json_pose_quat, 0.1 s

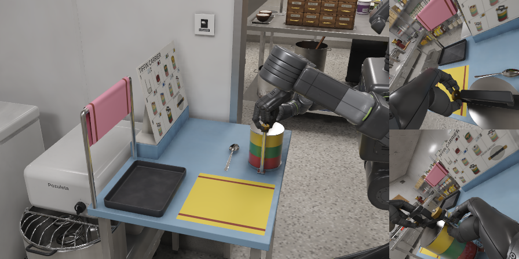R 374 -122 955, 0 99 -14, 100 0 0, 9, tips 15 34 125, 24 58 126, 6 59 126, -10 41 66, -21 39 60. L 375 25 1015, 0 0 -100, -85 -53 0, 19, tips 15 -28 124, 24 -63 125, 6 -62 125, -10 -40 61, -21 -40 55. Base. Camera 234 1314 1642, 26 -85 -45, -96 -29 0
{"right": {"position": [0.374, -0.122, 0.955], "rotation": [0.465, -0.533, -0.534, -0.463], "gripper": 0.009, "thumb": [0.015, 0.034, 0.125], "index": [0.024, 0.058, 0.126], "middle": [0.006, 0.059, 0.126], "ring": [-0.010, 0.041, 0.066], "little": [-0.021, 0.039, 0.060]}, "left": {"position": [0.375, 0.025, 1.015], "rotation": [0.000, 0.875, -0.485, -0.001], "gripper": 0.019, "thumb": [0.015, -0.028, 0.124], "index": [0.024, -0.063, 0.125], "middle": [0.006, -0.062, 0.125], "ring": [-0.010, -0.040, 0.061], "little": [-0.021, -0.040, 0.055]}, "base": [0.000, 0.000, 0.000]}

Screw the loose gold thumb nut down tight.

{"right": {"position": [0.375, -0.122, 0.956], "gripper": 0.000, "thumb": [0.018, 0.056, 0.116], "index": [0.021, 0.042, 0.120], "middle": [0.005, 0.044, 0.120], "ring": [-0.010, 0.041, 0.063], "little": [-0.020, 0.039, 0.057]}, "left": {"position": [0.376, 0.026, 1.015], "gripper": 0.004, "thumb": [0.017, -0.052, 0.116], "index": [0.022, -0.052, 0.121], "middle": [0.006, -0.053, 0.121], "ring": [-0.010, -0.040, 0.058], "little": [-0.021, -0.040, 0.053]}}
